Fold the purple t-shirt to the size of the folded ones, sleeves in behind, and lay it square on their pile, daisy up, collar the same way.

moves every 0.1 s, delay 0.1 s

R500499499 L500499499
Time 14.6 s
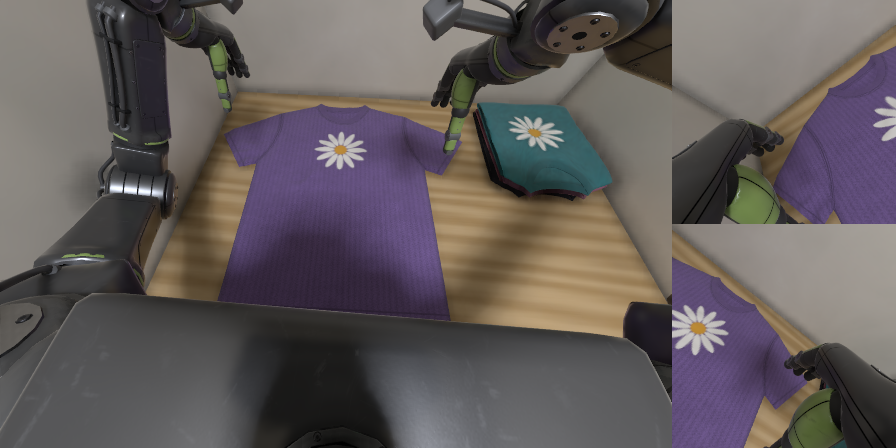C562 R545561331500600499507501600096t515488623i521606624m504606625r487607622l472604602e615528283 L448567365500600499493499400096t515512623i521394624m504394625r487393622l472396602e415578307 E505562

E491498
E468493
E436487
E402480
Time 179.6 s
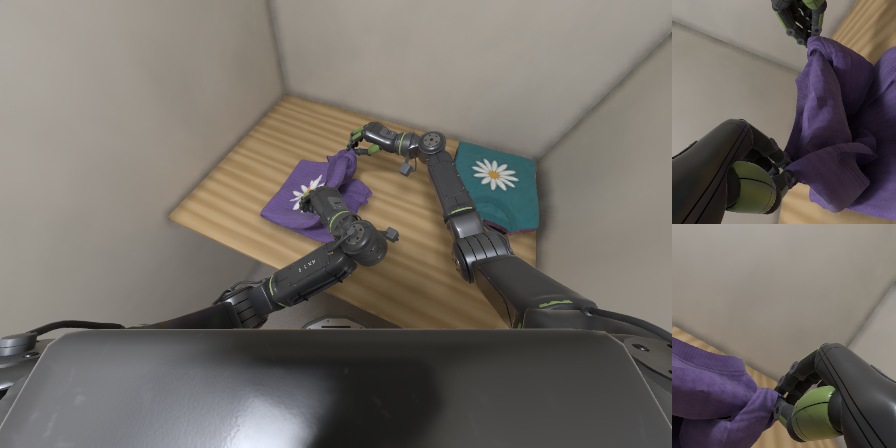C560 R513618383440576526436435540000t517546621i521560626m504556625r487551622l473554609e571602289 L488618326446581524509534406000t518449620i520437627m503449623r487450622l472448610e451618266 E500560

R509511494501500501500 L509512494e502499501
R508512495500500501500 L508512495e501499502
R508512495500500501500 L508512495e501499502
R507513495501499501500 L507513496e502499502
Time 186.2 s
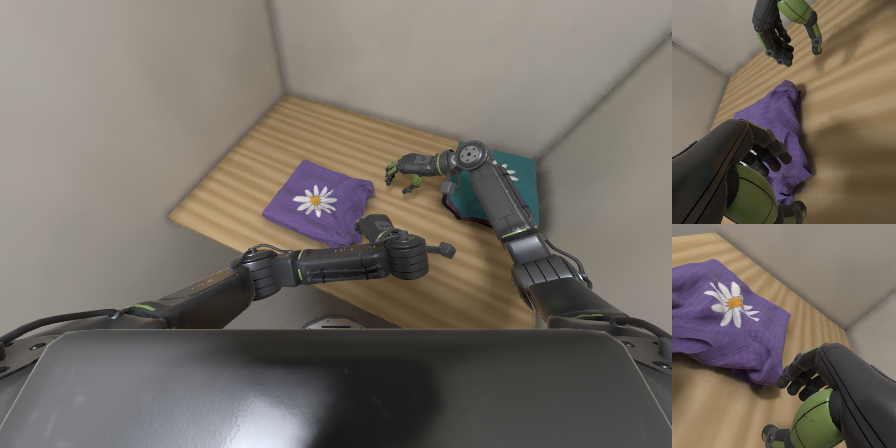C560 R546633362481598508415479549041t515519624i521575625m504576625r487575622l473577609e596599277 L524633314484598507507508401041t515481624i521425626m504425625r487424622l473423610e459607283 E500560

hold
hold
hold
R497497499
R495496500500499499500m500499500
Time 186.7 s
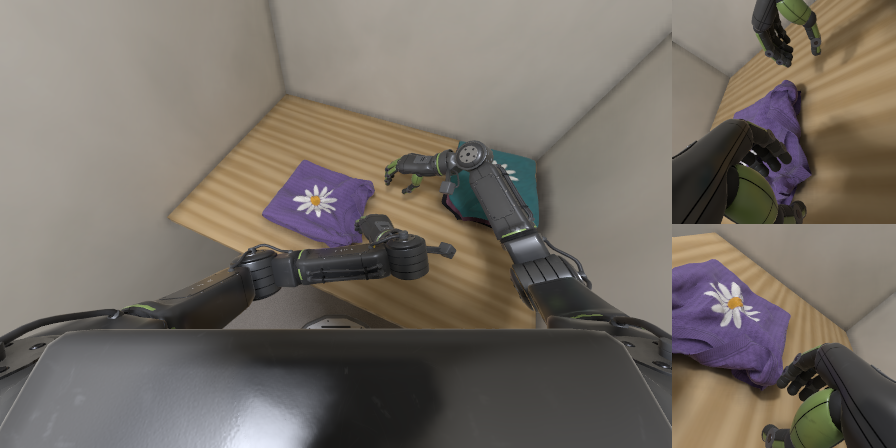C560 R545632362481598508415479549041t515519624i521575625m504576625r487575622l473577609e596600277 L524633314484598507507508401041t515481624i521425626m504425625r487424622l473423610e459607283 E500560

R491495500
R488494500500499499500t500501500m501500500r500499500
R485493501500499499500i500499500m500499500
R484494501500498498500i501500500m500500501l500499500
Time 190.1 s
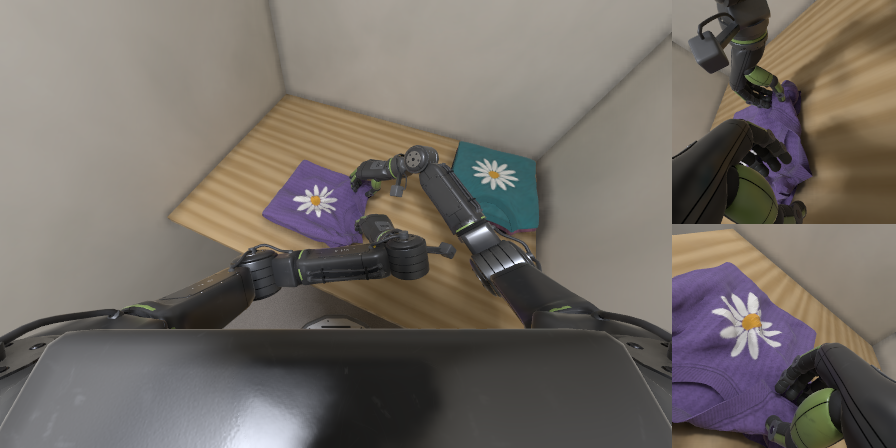C560 R519641363487599506411486543021t515530623i521566624m504568625r488566622l472568609e581602285 L525633314484598507507508401041t515481624i521425626m504425625r487424622l473423610e459607283 E500560

Rt500498502i500500501m500498501r500501500l500501500
Rt501506499i500497500m500499500r500497500l500497500
Rt500501500i500497500m500496500l500498500
Rt500503499m500498499r500495500l500495500
Rt501510497i500495499m500496499
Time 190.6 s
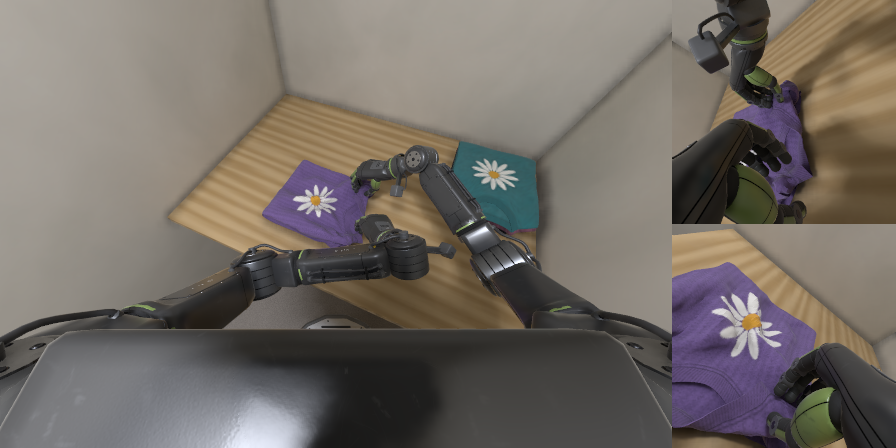C560 R519641363487599506411486543016t516532623i521563625m504564625r488563622l472566609e581602285 L525633314484598507507508401041t515481624i521425626m504425625r487424622l473423610e459607283 E500560

Rt500501500i500499500m500499500r500497500l500496500
Rt500508498i500495499m500497500r500498500
Rt499497501i500501500m500501500r500498500
Rt500506498i500496499m500498499r500498500l500499500
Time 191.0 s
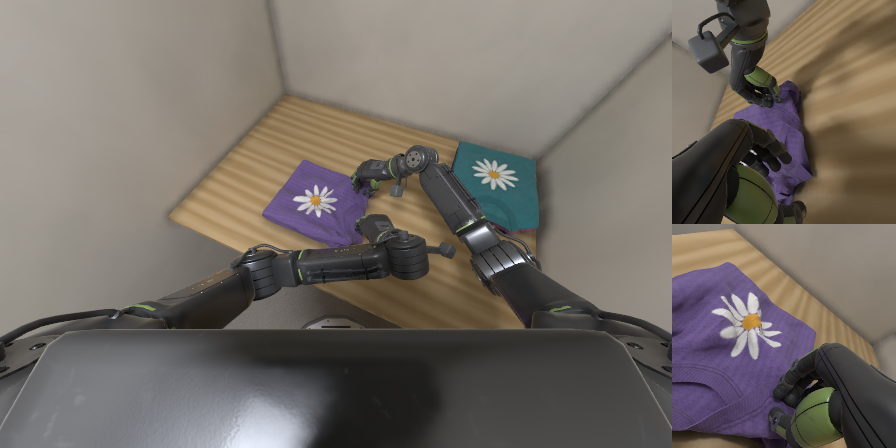C560 R519641363487599506411486543007t516539622i521559624m504562625r488559622l473561609e581602285 L525633314484598507507508401041t515481624i521425626m504425625r487424622l473423610e459607283 E500560

Rt499497502i500499501m500496500r500495500l500495500
Rm500497501r500495500
Rt500497502i500499501m500497501r500494500l500495500
Rt500501501i500496500m500496500r500494500l500495500
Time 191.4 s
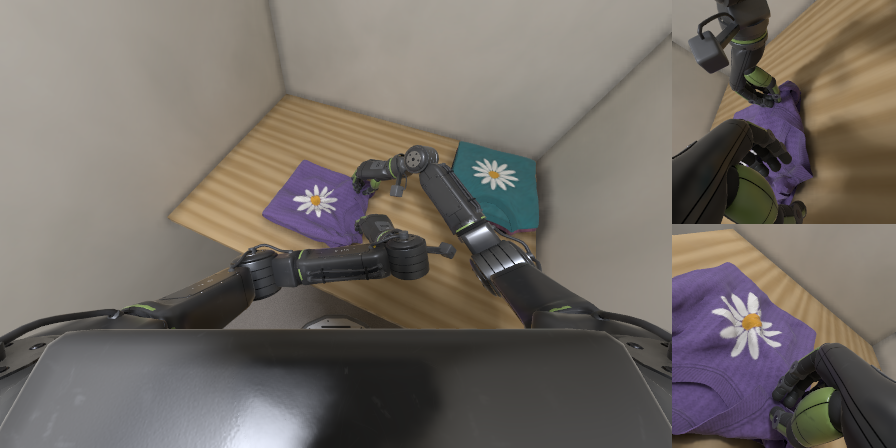C560 R519641363487599506411486543007t515536624i521558625m504559625r488554622l473557609e581602285 L525633314484598507507508401041t515481624i521425626m504425625r487424622l473423610e459607283 E500560

Rt500503501i500496500m500495500r500494500l500495500
Rt500504500i500495500m500495500r500495500l500495500
Rt500505500i500495500m500495500l500496500
Rt500505500i500495500m500495500
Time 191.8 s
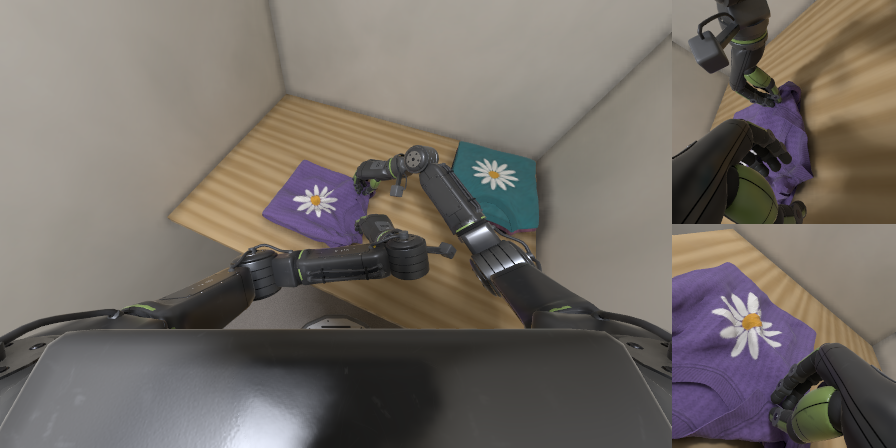C560 R519641363487599506411486543000t515539624i521554625m504553625r487548622l472551609e581602285 L525633314484598507507508401041t515481624i521425626m504425625r487424622l473423610e459607283 E500560

Rt500505500i500495499m500495500
Rt500506500i500494499m500495500
Rt500506499i500496499m500499500
Rt502514495i499491497m501497498
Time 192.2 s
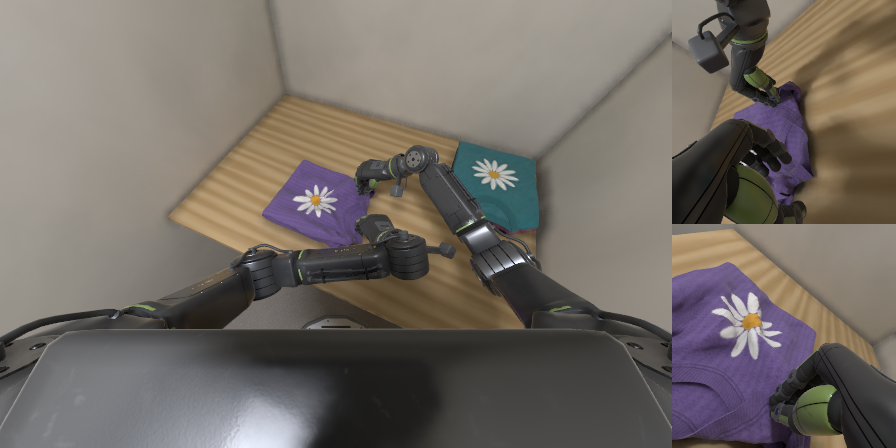C560 R519641363487599506411486543000t515541626i522551626m504549626r487547622l472549609e581602285 L525633314484598507507508401041t515481624i521425626m504425625r487424622l473423610e459607283 E500560

Rt503526490i498485494m501493496
Rt504530487i497482492m501491496
Ri496484493
hold
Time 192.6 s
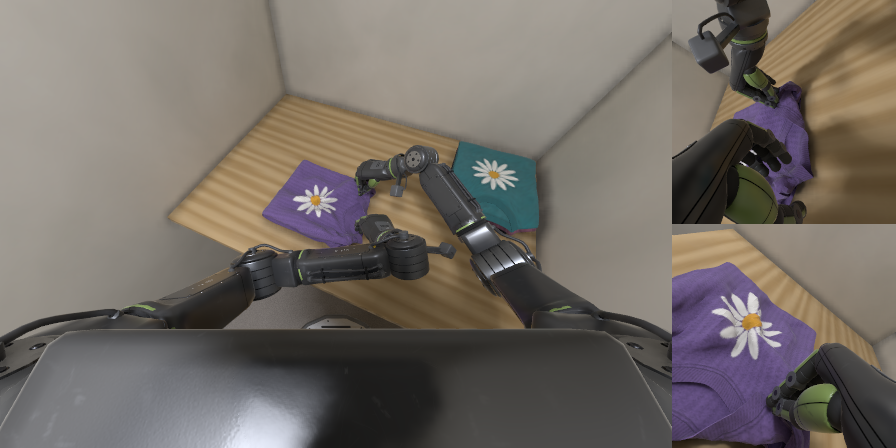C560 R519641363487599506411486543000t514548624i524548625m504548626r487547622l472549609e581602285 L525633314484598507507508401041t515481624i521425626m504425625r487424622l473423610e459607283 E500560

Ri497485493
hold
Rt506524489
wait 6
R499500499
R499502499
R499505499
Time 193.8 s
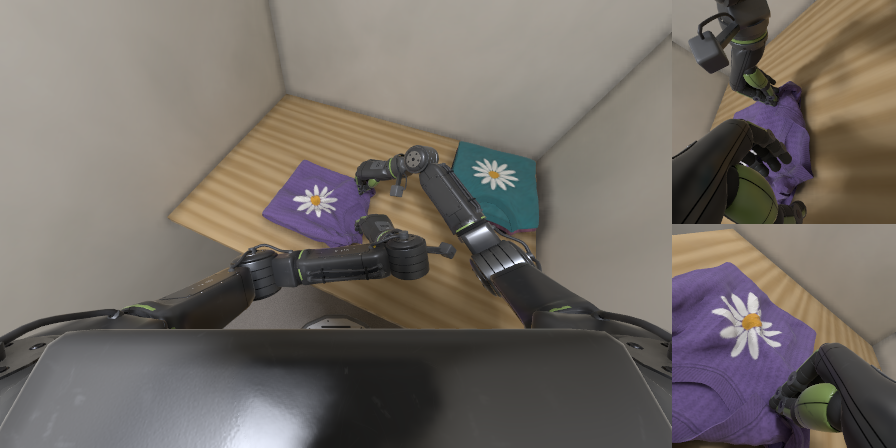C560 R519641363487599506411486543000t512549624i521548625m504549627r487547622l472549609e581602285 L525633314484598507507508401041t515481624i521425626m504425625r487424622l473423610e459607283 E500560

R500507499
R502506498
R505504498
R509502498500500499500
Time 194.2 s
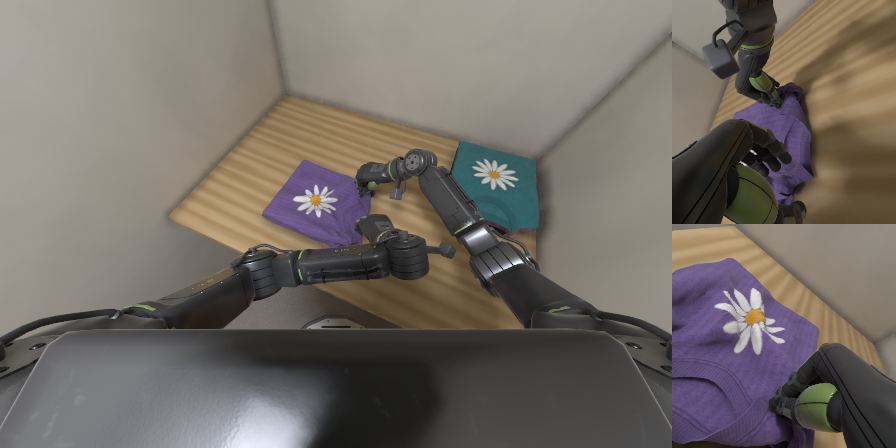C560 R520644363487599506411486543000t512549624i521548625m504549627r487547622l472549609e580603284 L525633314484598507507508401041t515481624i521425626m504425625r487424622l473423610e459607283 E500560

R510501497
R510499497
R511499497
R510499497
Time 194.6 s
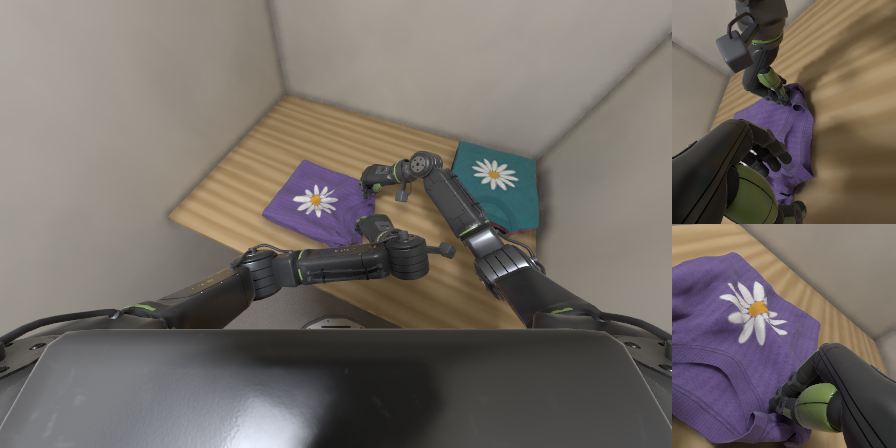C560 R525645362488599506411486543000t512549624i521548625m504549627r487547622l472549609e583603282 L525633314484598507507508401041t515481624i521425626m504425625r487424622l473423610e459607283 E500560

R510500497
R510500497
R510500497
R510500497
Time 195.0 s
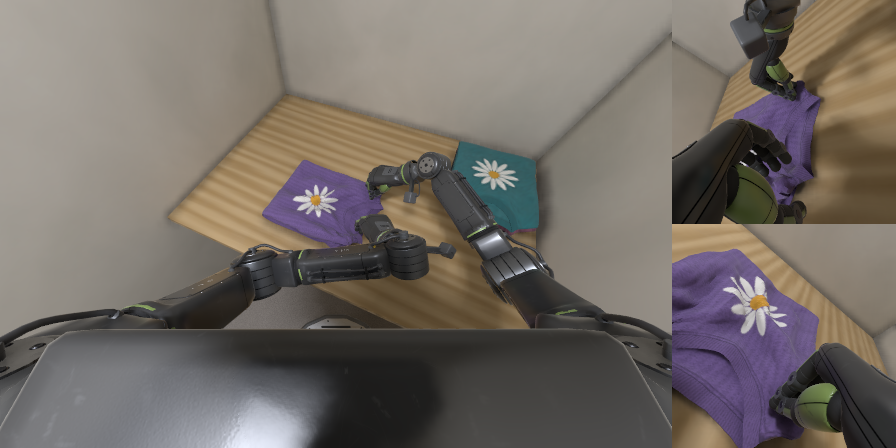C560 R530645361487599506411486543000t512549624i521548625m504549627r487547622l472549609e586603281 L525633314484598507507508401041t515481624i521425626m504425625r487424622l473423610e459607283 E500560

R510501497
R510501497
R510501497
R510501497
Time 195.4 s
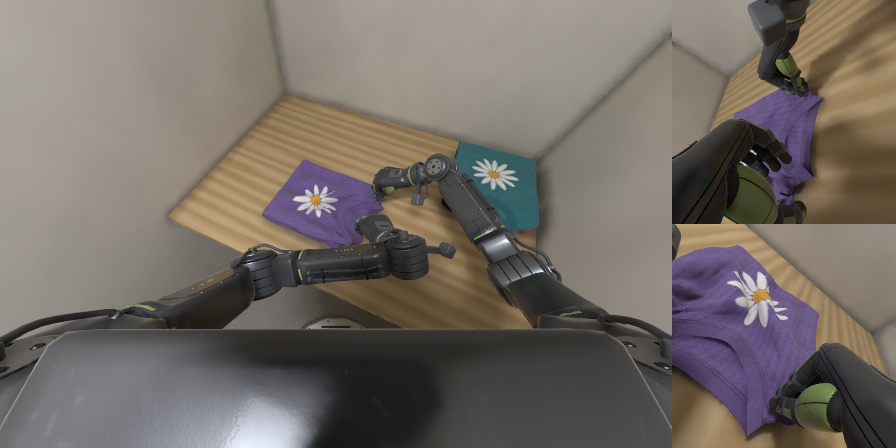C560 R534646360487599506411486543000t512549624i521548625m504549627r487547622l472549609e588603279 L525633314484598507507508401041t515481624i521425626m504425625r487424622l473423610e459607283 E500560

R510501497
R510500497
R510499497
R510497496
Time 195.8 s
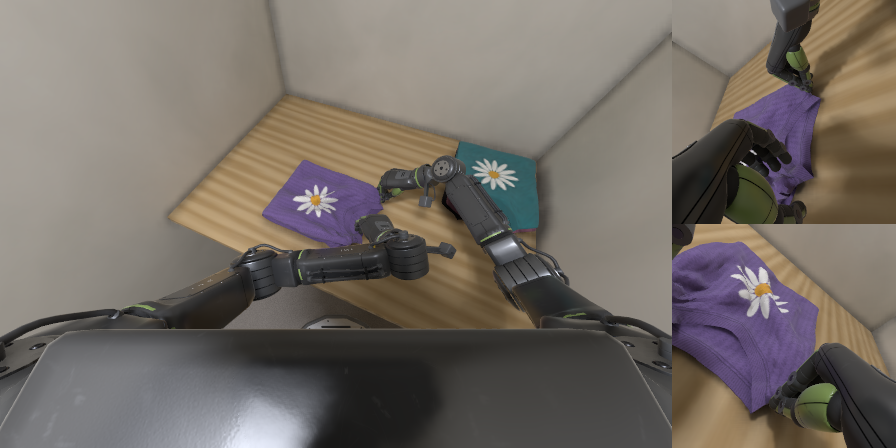C560 R539647359487599506411486543000t512549624i521548625m504549627r487547622l472549609e591602277 L524633314484598507507508401041t515481624i521425626m504425625r487424622l473423610e459607283 E500560

R509495496
R508494496
R507492496t502494501i501503501m500502499r500504500l500504500
R506491496t502494500m499502499
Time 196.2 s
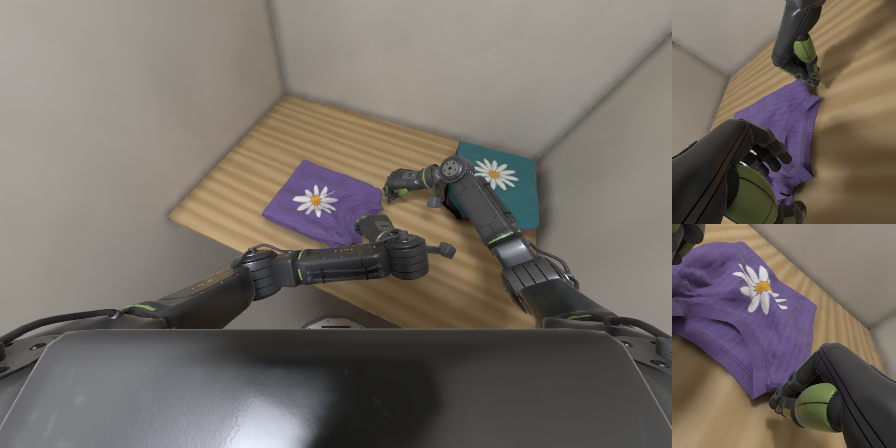C560 R543645358487599506411486543000t512549624i521548625m504549627r487547622l472549609e594602276 L524633314484598507507508401041t515481624i521425626m504425625r487424622l473423610e459607283 E500560

R505490497t501494500i501502501m499502500
R504489498
R503488499t500497500i501500500
R502490499t500496500i502504501m500503500r500502500l500502500
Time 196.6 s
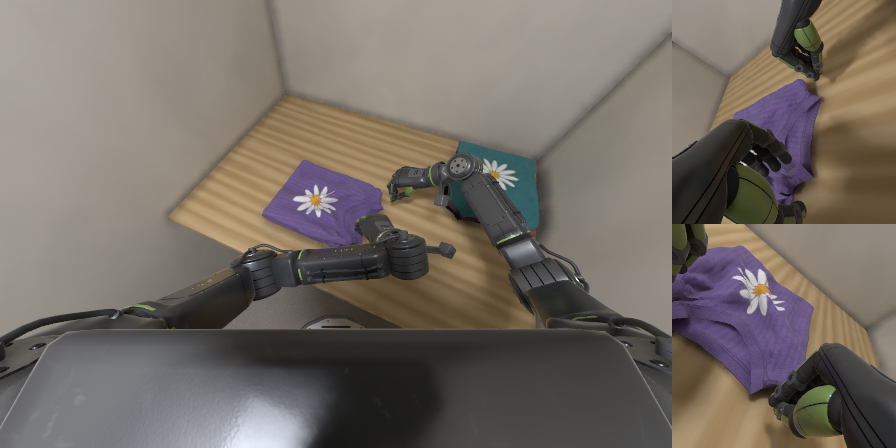C560 R546641357488599506411486543000t512545623i522550625m503551626r487551622l473553609e596600275 L524633314484598507507508401041t515481624i521425626m504425625r487424622l473423610e459607283 E500560

R500492500t500493500i501506501m499505500r500504500l500504500
R499492500t501487501i502513502m499511501r500508499l500509500
R499492500t501492501i501509501m500506500r500506500l500506500
R499492500t501490501i500509500m501508500r500509500l500507500
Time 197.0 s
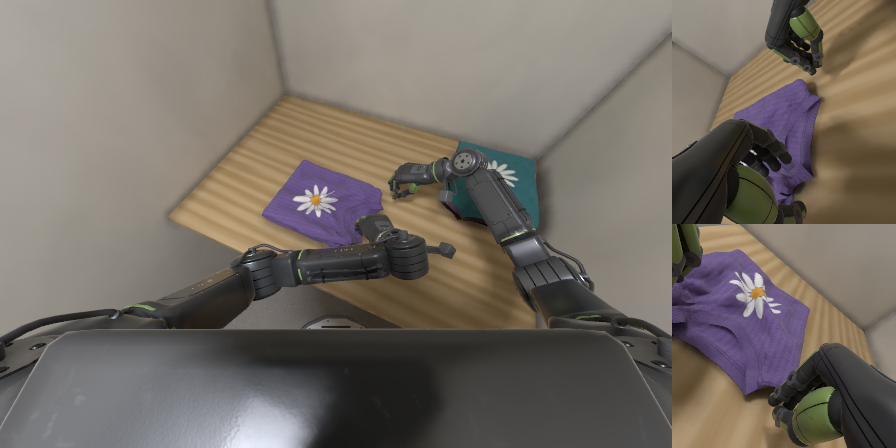C560 R546638357488599506411486543005t513536623i523554627m502559627r488556621l473559609e597599276 L524633314484598507507508401041t515481624i521425626m504425625r487424622l473423610e459607283 E500560

R499492500t501496500i500508499m501503499r500505500
R500492500t501493500i499512499m501507499r500508500l500508500
R500492500t501497500i499507499m501503499r500504500l500505500
R500492500t501495501i499506500m501505500r500506500l500506500
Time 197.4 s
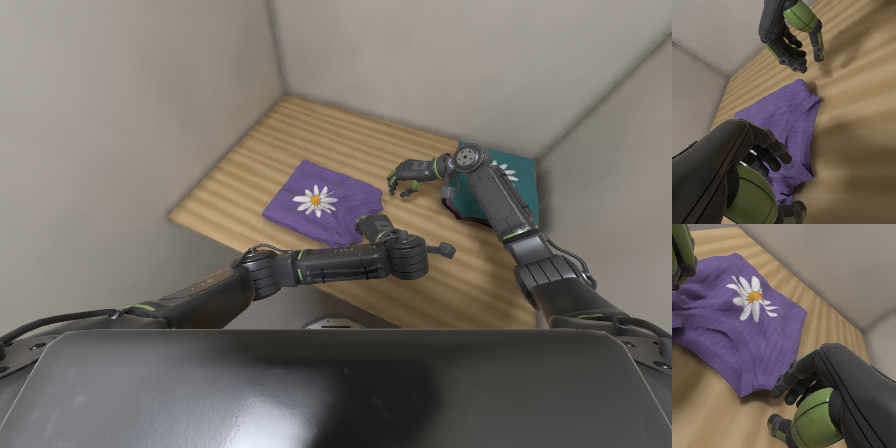C560 R547635358488599506411486543022t514528623i523565626m503565625r487565622l473567609e597598277 L524633314484598507507508401041t515481624i521425626m504425625r487424622l473423610e459607283 E500560

R500493500t500495501i499504500m500504501r500505500l500505500
R499494500t501497501i499503500m500503500
hold
R499497499
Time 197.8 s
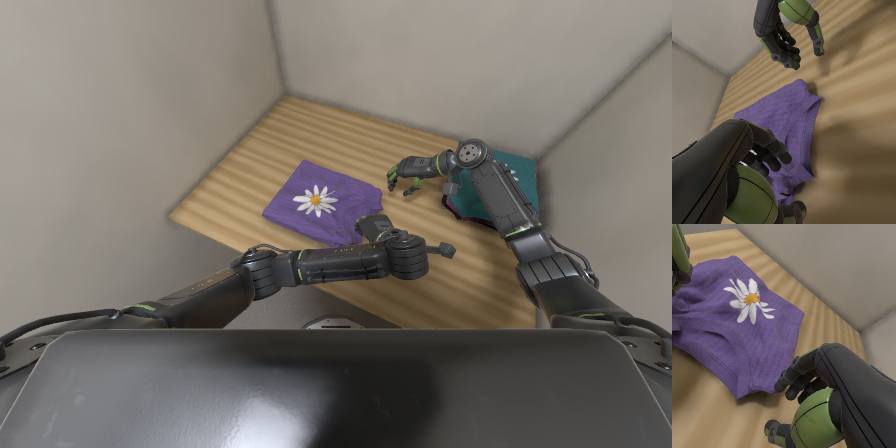C560 R547633358488599506411486543031t515524625i521570626m504569626r487570622l473572609e597598277 L524633314484598507507508401041t515481624i521425626m504425625r487424622l473423610e459607283 E500560

hold
hold
hold
R501499499501500502500t500499500m500501500 L499499497502500499500e501505492
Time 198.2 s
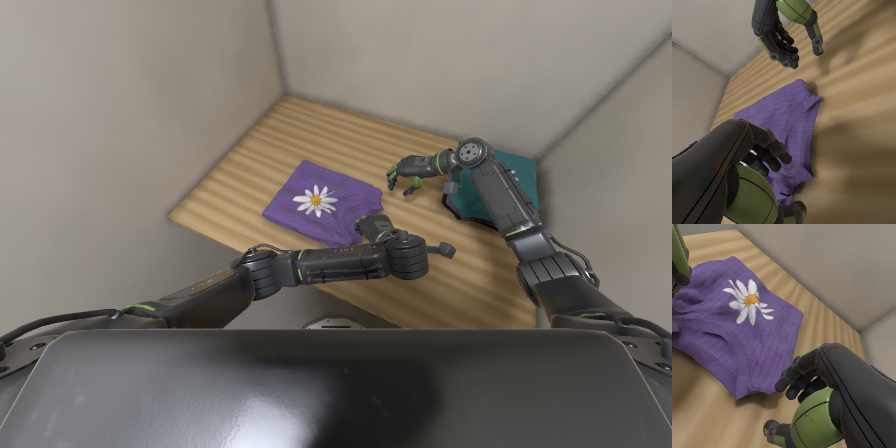C560 R547633358488599506411486543031t515524625i521570626m504569625r487571622l473573609e597598277 L524633314484598507507508401041t515481624i521425626m504425625r487424622l473423610e459607283 E500560

R502499499502500503500t500498500i500502500m500502500r500501500l500501500 L498499494504499499500t500501500m500499500r500499500l500499500e501511484
R503500498502500504500 L496500491506497499500e500512482
R503501497503500506500t500498500i500503500m500502500r500502500l500502500 L495501490509496499500t500501500i500499500m500499500l500498500e499511482
R504502497504500508500m500502500r500502500 L493503490511495498500e497511482
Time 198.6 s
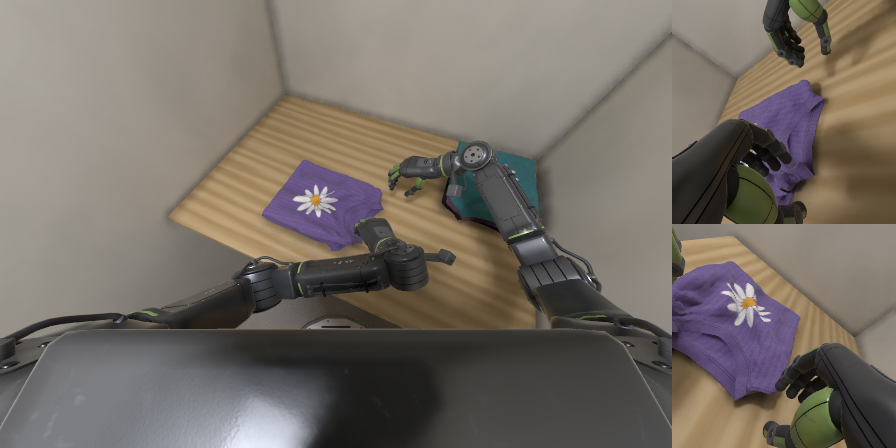C560 R548633358481598509412479543034t515522625i521572626m504572625r487572622l473574609e598599275 L523633311485598515511517402043t515482624i521424626m504424625r487424622l473422610e459612276 E500560

R504504498505500509500t500497500i500502500m500503500r500503500l500503500 L493504489512495498500t500501500i500499500m500499500r500499500e496510483
R503505498505500509500 L493505489513494498500e496509484
R502506498504500509500t500497500i500502500m500502500r500503500l500503500 L492506489513494498500t500502500i500499500m500499500r500499500l500499500e496507485
R502506499504500509500 L492507490512494498500e495507486
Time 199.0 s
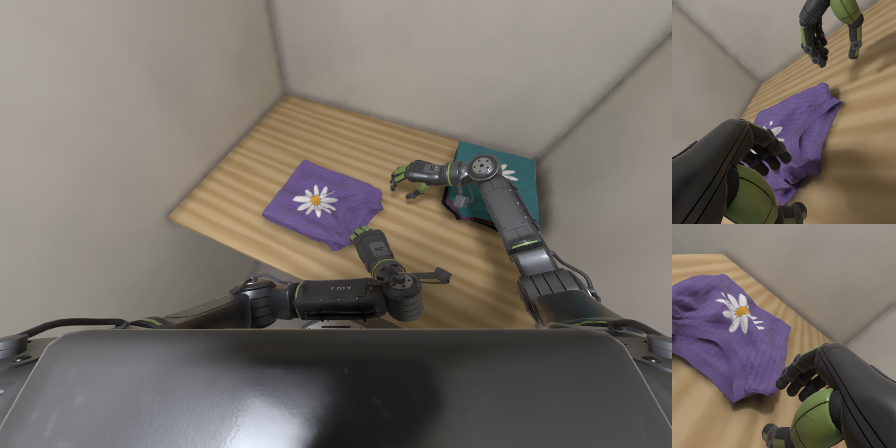C560 R549635358467593515416464541040t515519625i521574626m504575625r487575622l473577609e597602270 L521635308486594532520534408044t515483624i521423626m504423625r487423622l473421610e457617269 E500560

R501507499505500509500t500497500i500503500m500503500r500503500l500503500 L492507491512495498500t500502500i500498500m500499500r500498500l500499499e496508483
R499509498505500509500 L491509492512495500500m500499500e497509480
R499509499505499509500t500497500i500503500m500503500r500502500l500502500 L490510493512495502500m500498500l500498500e498508478
R497510500505499509500 L489510496511495502500t500501500e497507479
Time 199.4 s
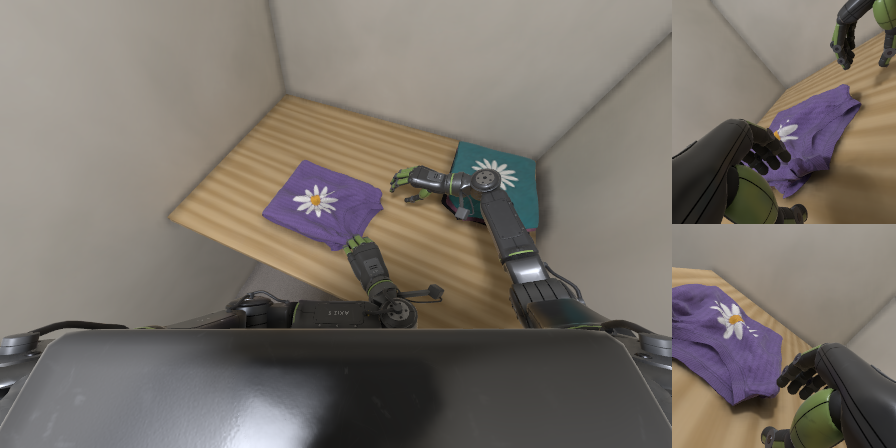C560 R549639358455586522422450537046t515516625i521577626m504578625r487578622l473580609e594606268 L517639305483586547528550418048t515485624i521422626m504422625r487421622l473419609e455620260 E500560

R495511501504499509500t500498500i500502500m500502500r500502500l500502500 L487511498509496503500t500501500i500499500r501499500e496506480
R494512501503498508500 L486512499508496503500t500501500e495505482
R494510502504498506500t500498500i500502500r500502500l499502500 L486512500508497502500t500501500i500498500m500499500r500499500l500499500e495504484
R494509501503499505500 L488510500506497502500r500499500e495503489
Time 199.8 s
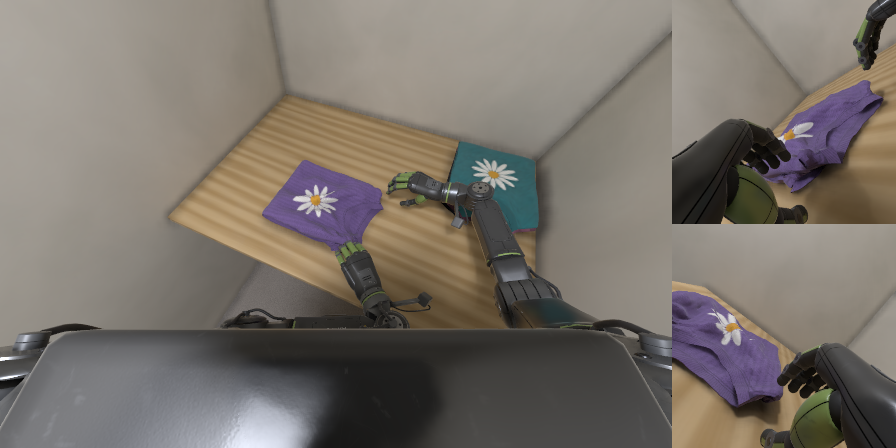C560 R547644359444579525428438532050t514514625i521579626m504579625r487580622l473582609e588609270 L511644305477579557530561427050t515486624i521421626m504421625r488420622l473418609e453622252 E500560

R494508501502500505500m500501500l500501500 L489508500505498502500
R496506501502500504500 L492506501504498502500
R496504500 L494504501503499501500e500501494
L497501500
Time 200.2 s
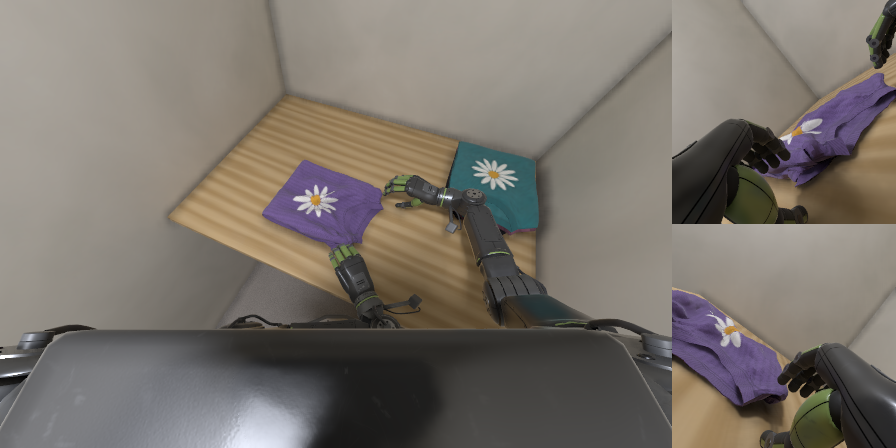C560 R545647360439575527432433530051t514514625i521580626m504580625r487581622l473583609e585609272 L508647306473575561530567432051t515486624i521420626m504420625r488420622l473417609e452623250 E500560

R499499499500500500500
L499499499
hold
Rt501499500i500501500m500501500r500501500l500501500 Lt500501500m500499500r500499500l500499500
R498499500 L499498500
R497499500t500497500i500503500m500503500r500503500l500502500 L499497501t500503500i500498500m500498500r500498500l500498500e502500495
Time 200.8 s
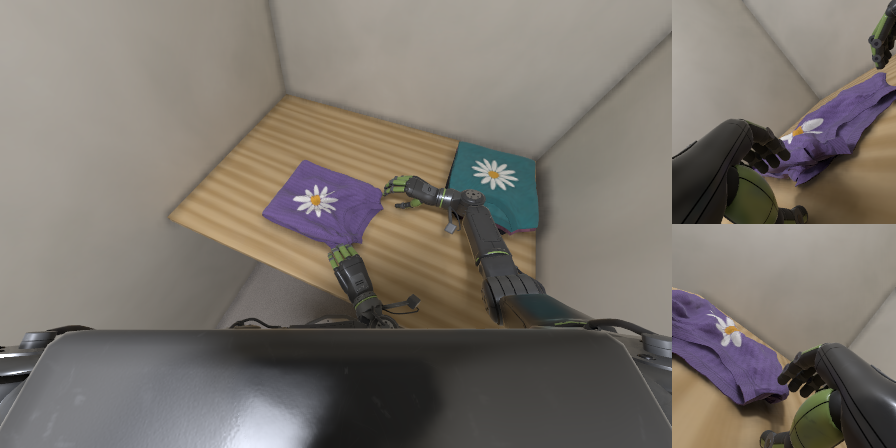C560 R545647360439575527432433530052t515513625i521581626m504581625r487581622l473584609e585609272 L508647306473574561530567432051t515486624i521420626m504419625r488419622l473417609e451623250 E500560

R495499500 L499495504e502501493
R493499501t500495500i500504500m500504500r500505500l500504500 L498494505t500504500i500496500m500497500r500496500l500497500e502501495
R491499501l500502500 L497494506r500497500e501500497
R491499502t500495500i500505500m500505500r500505500l500505499 L497494508t500504500i500496500m500496500r500496500l500497500e501500498
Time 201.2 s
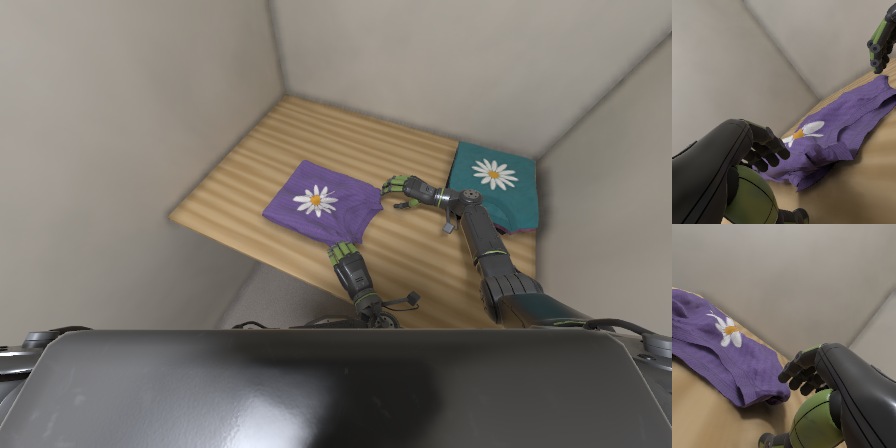C560 R543647361439575527432433530060t515509625i521584626m504584625r487585622l473588609e583610273 L507645308473575561530567432058t514490624i521417626m504417625r488416622l472413609e451623247 E500560

R490499503 L497495509
R490499503t500497500m500503500r500503500 L497496509t501503500m500497500r500498500l500498500
R489499503 L495497509
R489500503t500498500i500502500m501501500l500501500 L494499509i499499500r500498500
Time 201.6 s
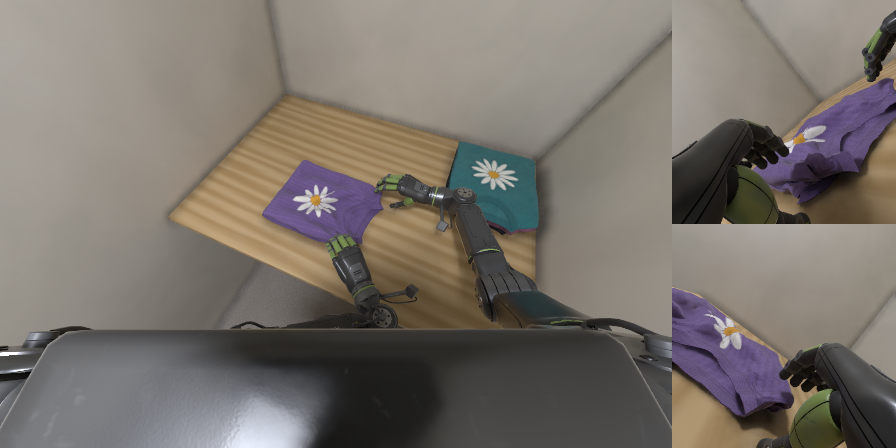C560 R539647362439575527432433530068t515505625i521588626m503589625r487589622l473591608e581610274 L506644313473574561530567432064t515493624i522414626m504413625r488413622l472411609e451623248 E500560

R489500503 L494500509t500501500r500499500
R489501504t500497499m500502500r500501500 L495500509i500498500m500499500r500499500l500498499
R488501504 L495501508
R488501504t500496499 L495501507t500501500m500499500r500499500l500497499
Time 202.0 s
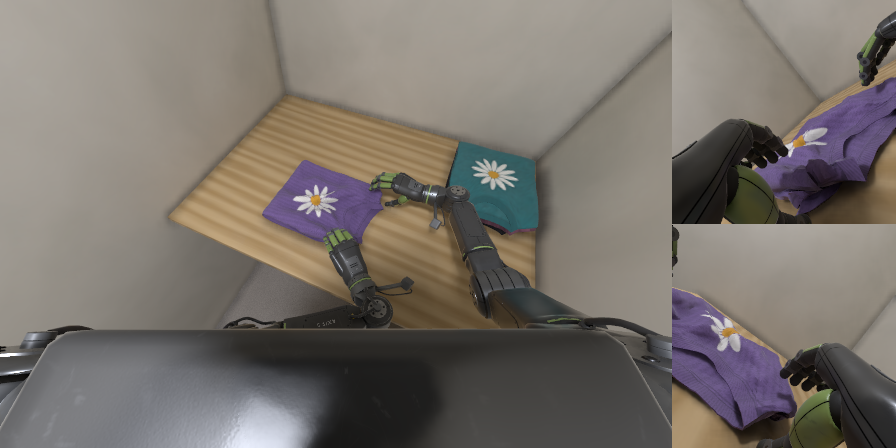C560 R535648365439575527432433530070t515505624i521590626m504590625r487590622l473591609e579610276 L504644317473574561530567432067t515494624i521412626m504412625r488412622l473412610e449623250 E500560

R489501503 L496501505
R489502503t500496500 L498501503
R488502503 L499502501
R487502503t500496500 L499503501
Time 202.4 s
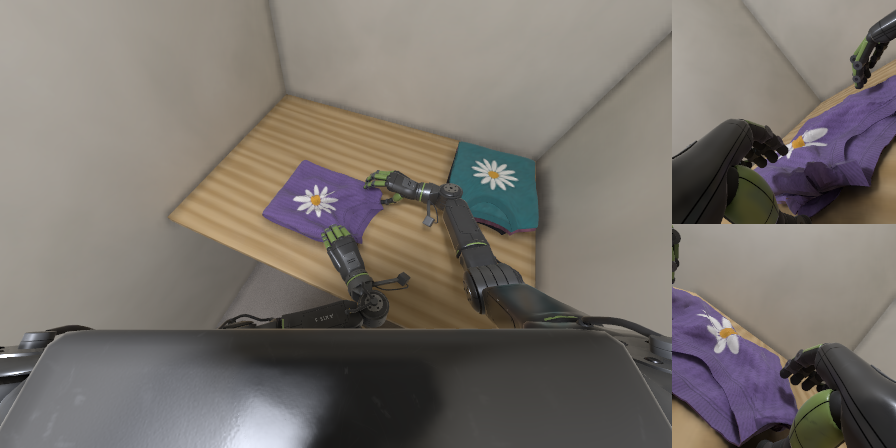C560 R530647367439575527432434531071t515504624i521590626m504591625r487591622l473591609e576610278 L503645319473574561530567432068t515495624i521412626m504412625r488411622l473410609e449623251 E500560

R488502503t501496500 L498504501
R488502503t501496500 L498504501
R489503503t500495500 L498505500
R490503502 L499504499
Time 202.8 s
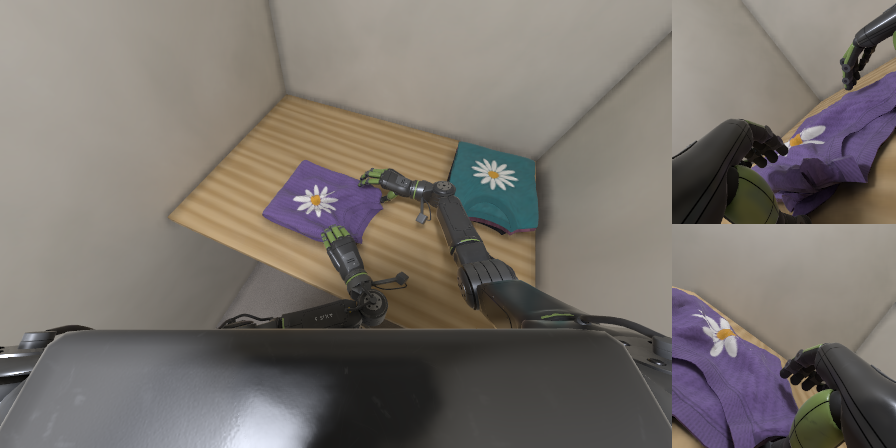C560 R526647369439575527432434531072t515503624i521590626m504591625r487591622l473591609e573609280 L503647320473574561530567432068t515494624i521412626m504412625r488411622l473410609e449623251 E500560

R492503501 L499504499
R493503501t500496500 L499504500t500503500
R495504500 Lt500504500
L498503501t500505500
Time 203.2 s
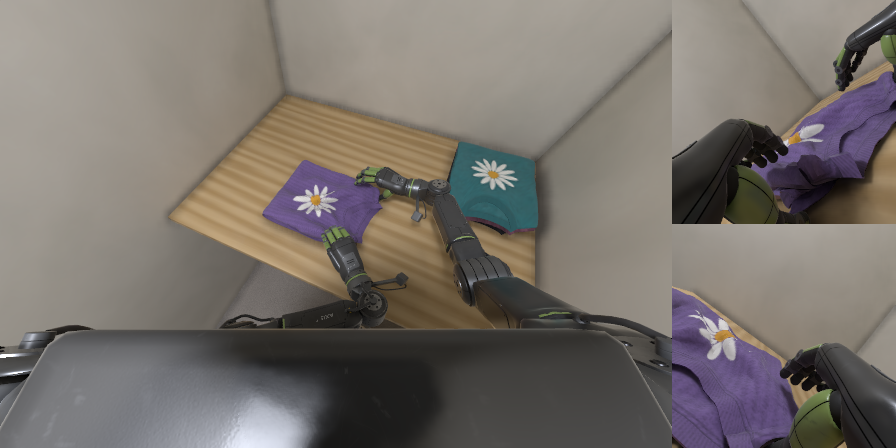C560 R524647370440575527432434530073t515502624i521590626m504591625r487591622l473591609e572609282 L503648320473575561530567432064t514491624i521412626m504412625r488411622l473410609e449623251 E500560

Rt500497500 Lt501506500
Lt501507500
Rt500501500i500499499m500498500r500499500l499500500 L497503502i500501500m500501500r500501500l499500500
R498503499t500506500i500499500r500496500l500497501 L496502504
R497503500t500514500i499495500m500496500r500495500 L495501507t501503500i500503500m500503500r500503500l500502500
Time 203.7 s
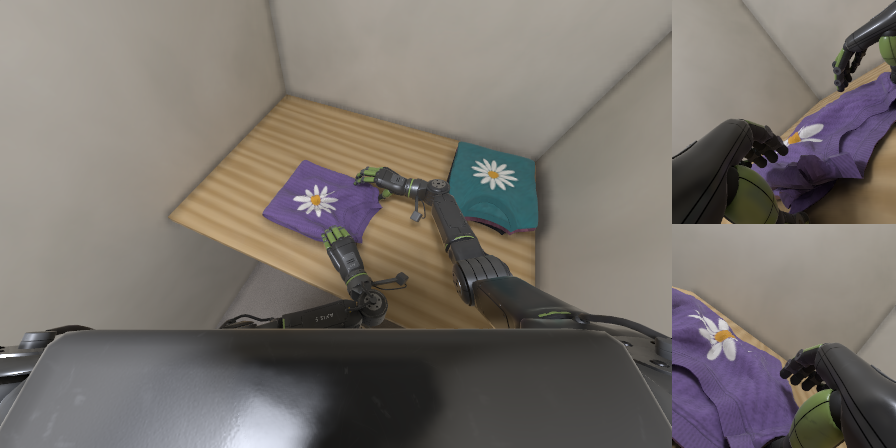C560 R524648370440575527432434531069t515505625i521589625m504589625r487589622l473589609e572609281 L503648320474575561531566432065t515492625i521412626m504412625r488412622l472411609e449623251 E500560

R496502500t501522498i499489500m500493499r500495500l500497500 L495502506t501495500i500502500m500501500
R497500501t501520497i500488499m500492499r500495500l499496500 L496503504t501486499i500505500m500503500r500504500l500502499
R498500500t500493500i501500500m500498500r500499500l499500499 L497503502t501478497i500510499m500506499l499500499
R498500499t499488501i500502500m500499501r500498500l499501499 L498501501t501480497i500511499m500508499r500506500l499504499
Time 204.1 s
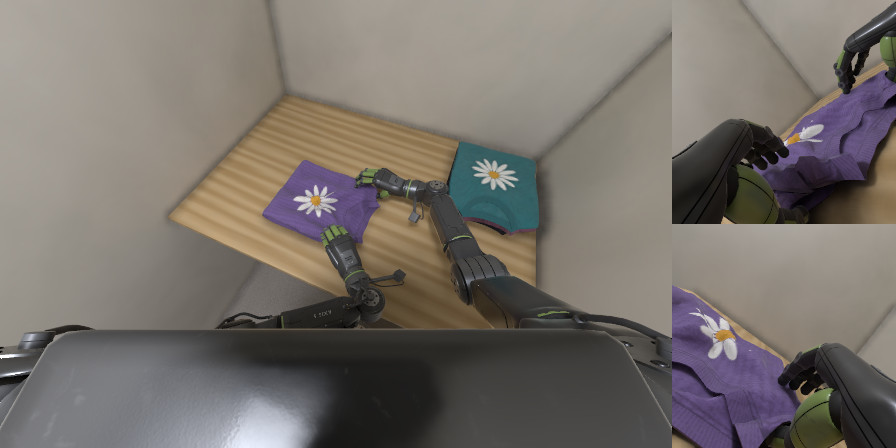C560 R523649370439575527432433531042t516524623i521579625m504582625r487584622l473582611e571609281 L502649322473575561530566432046t516479624i521419625m504416625r488416622l473415610e449623251 E500560

R498500499l499503498 L498500500t499508501i500501500m500503500r500503500l499501500
R497500500t500499500i500498500m500496500r500496500l499504498 L498500501t499513502i500499501m500502501r500504500l500503500
R497500500t500508500i500496500m500499500r500494500l499498498 L498501501
R497501500t501517498i500492499m500497499l499497498 L499501501t500501500i500503500m500504500r500504500l500504500
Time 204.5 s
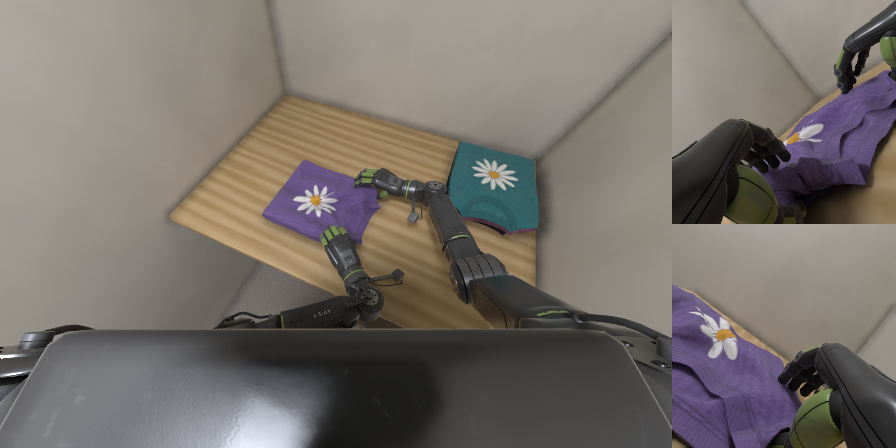C560 R522649370439575527432433530049t515516624i521580625m504580625r487580622l473582611e571609282 L501649323473574561530567432046t515483624i521421626m504421625r488420622l472419609e448623252 E500560

R497501500t502525495i500487498m500494499r500496500l499495498 L498501501t501491499i500505499m500502500r500506500l500506500
R497500500t502523494i500487498m500492499r500495500l500496499 L498502502t501481496i500510498m500504499
R497500500i500490499m500492499r500494500l500495500 Lt502474493i499513497m500506498r500505500l500504500
R497500500t500504500m500494500r500493500l500494500 L499501501t502479494i499512498m500507499r500504500l500504500
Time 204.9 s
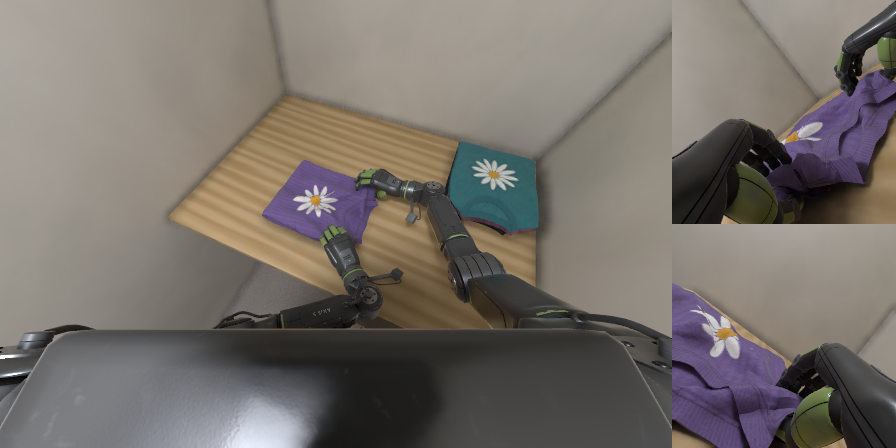C560 R521650370439575527432433531014t517541619i521567624m504573624r487573622l473575609e570608282 L501650323473574561530567432021t516465621i521432624m504426624r488426622l472425609e448623252 E500560

R498501500t499497502i500498500r500493500l500494500 L498501501t501487496i500509498m500507499r500505500l500505500
R498501500t499496502i500499500l500495500 L498501501t500494499i500506499m500506499r500506500l500506500
R497501500t499494502i500501500r500498500l500498500 L498501501t500498501m500504500r500506500l500505500
Rt499490503i500504501m500501501 L498501501t500497500m500503500l500504500
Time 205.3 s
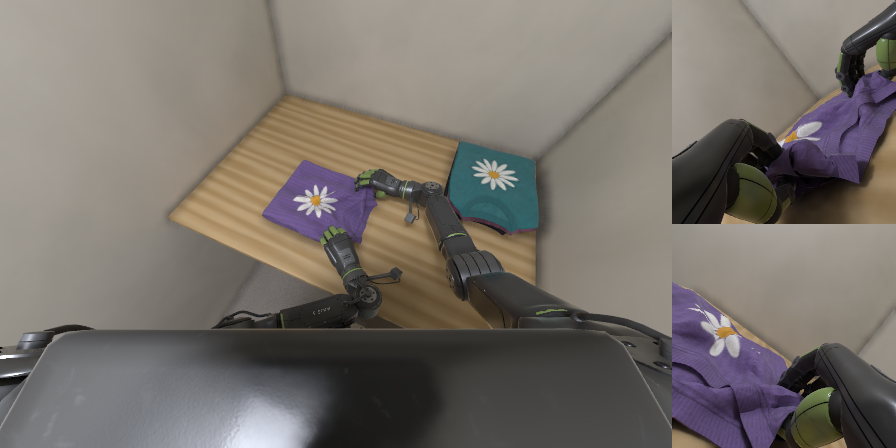C560 R520651371439574527432433530016t516536622i521566624m504569624r487567622l473569609e569608283 L501651324473574561530567432006t517456619i521437623m504433623r488433622l472431610e448623252 E500560

R497501499t499488503i500502502m500498501r500501500l500501500 L498501501500499500500t500496499i500506499m500503500r500504500l500504500
R497501499t499493502i500499501m500496500r500499500l500499500 L498501501t500494498i500506499m500503500
R497501500t500499501i500501500m500499500r500497500l500497500 L499500501t500491496i500508498m501504499r500503500l500502500
R497502500t501511498i500496499m500498499r500496500l500496500 L499501501t500490496i500509498m501504499l500502500
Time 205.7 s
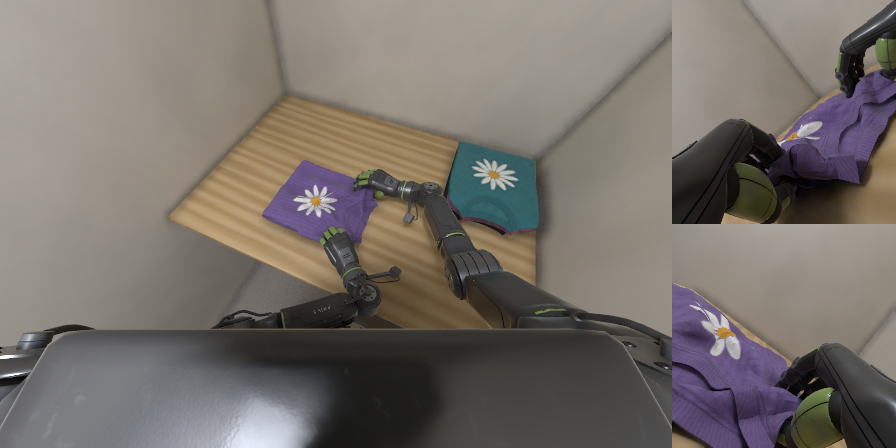C560 R519651371439574527432433530023t515529624i521567625m504567625r487566622l473568609e568608284 L500652325472574561531567432004t517456620i521438624m504436624r488437622l472435610e448623253 E500560

R496503500t502520494i500491497m500496498 L498502502t501489496i500510498m500504499r500502499
R496502500t502523491i500487496m500494498 L498502502m500504499r500502499l500502500
R497501500t502518493m500494499r500499500l500499500 L498501501t500488495i499511497m500504499r500503500l500502500
R498500500r500499500 Lt500487495i499512496m500505499r500503500l500502500
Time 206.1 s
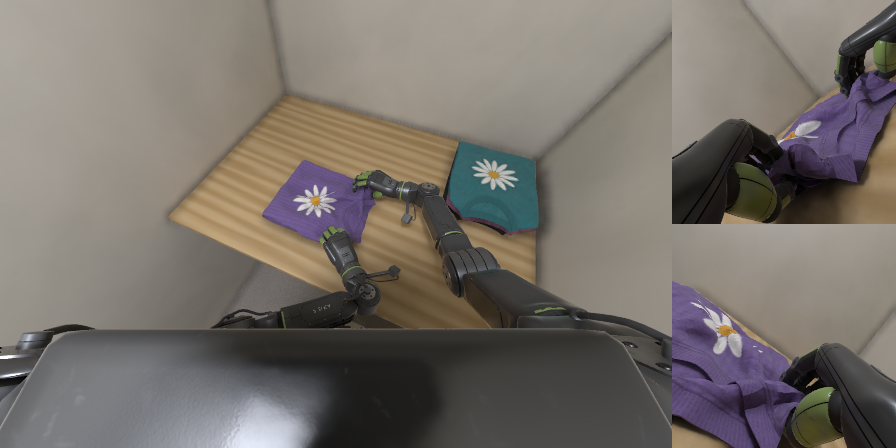C560 R518653371439574527432433530008t516541621i521564624m504565624r487564622l473565609e567607285 L500652326472574561531567432003t517456621i521439625m504437624r488439622l472438610e449623253 E500560

Ri499489497r500498500l500499500 Ll500502500
Rt502514494m501495498l500498500
Ri499488497m501494498r500498500 Lt501486494i500513496m500505499r500502500l500502500
Rt502515494
Lr500502500
R499500499i499488496m500494498r500498499l500499500 Lt500485493i499514495m501506498r500502499
Rt502516493i499487496 L499500500r500502499l500501500
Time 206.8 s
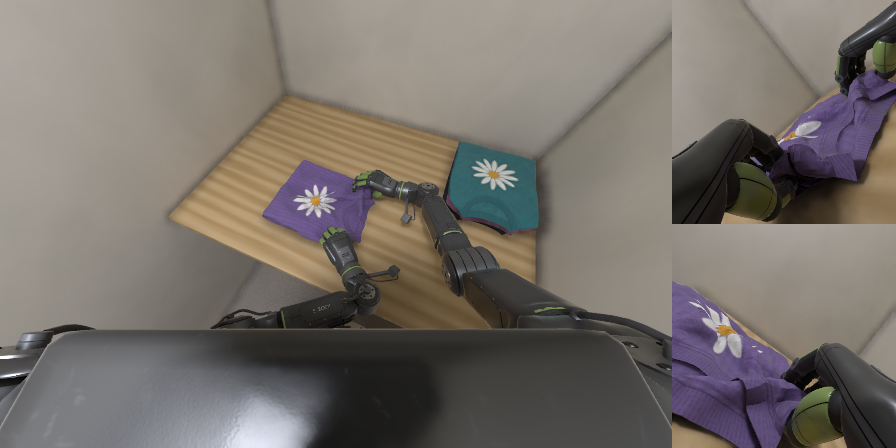C560 R518653372439574527432433530007t516542621i521564625m505564625r487562622l473563609e567607285 L500652326472574561531567432002t518456621i521439625m504439625r487441622l472441609e448623253 E500560

Rl500499500
Lm500505498r500502500
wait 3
R498498499 L499498499
R498495499 L499495499
R499493500 L498493500
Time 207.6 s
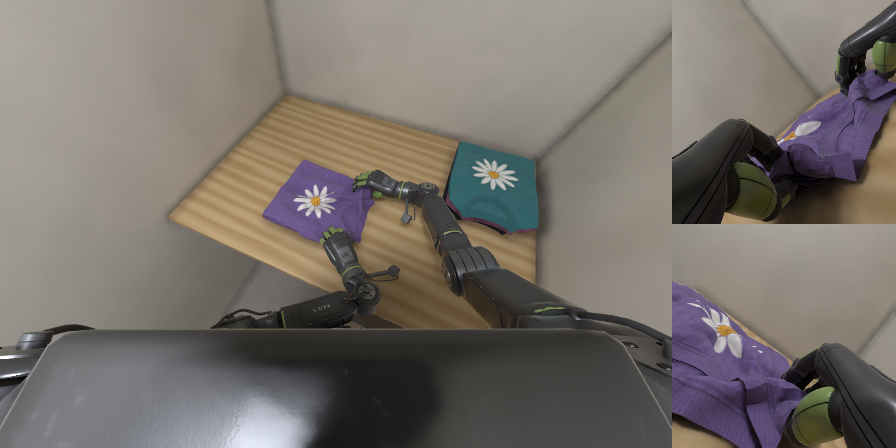C560 R518652372439574527432433530007t515542622i520564625m504564625r487561621l473562609e567607285 L500652326472574561530567432002t517456621i521439625m504439625r487442622l472442609e448623253 E500560

R499490500 L498491500
R498487500m500494498r500498500 L498488500e496499505
R498486500 L498486500
R497486500 L498486500
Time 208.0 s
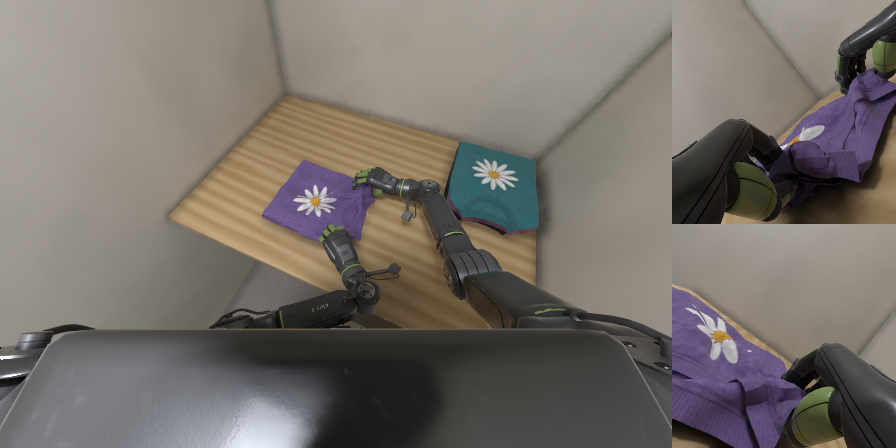C560 R518648372439575527432433530007t515542622i520564625m504563625r487560622l473562609e568608283 L499648326473574561531567432002t517456621i521439625m504439625r487443622l472442609e447622254 E500560

R497486500i500487496l499499500 L498486500
R497485500e506499500 L497486500
R497485500l500499500 L497486500
R497486500 L497487501
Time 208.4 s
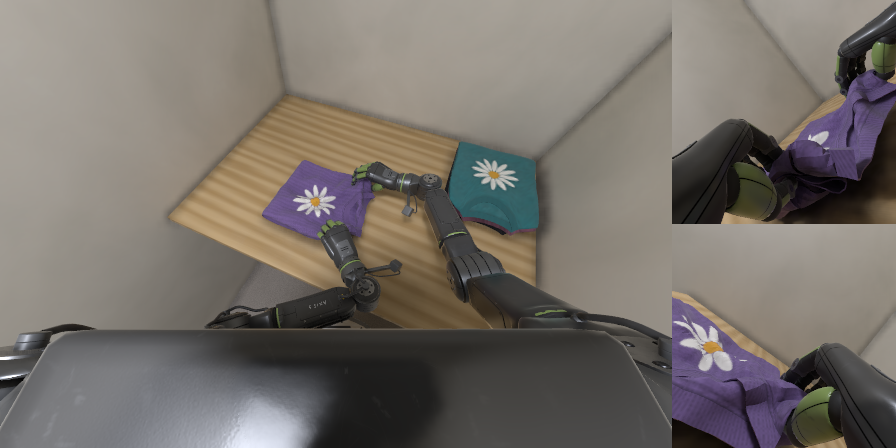C560 R517642372439575527432434531007t516541622i521563625m504563625r487560622l472561609e571608282 L499642326473575561531567432002t517456621i521439625m504439625r487443622l472442609e446622255 E500560

R496487501t502517493m500494498 L496487501
R496486501 L495487501
R495486501 L495487501
R495487501 L495487501
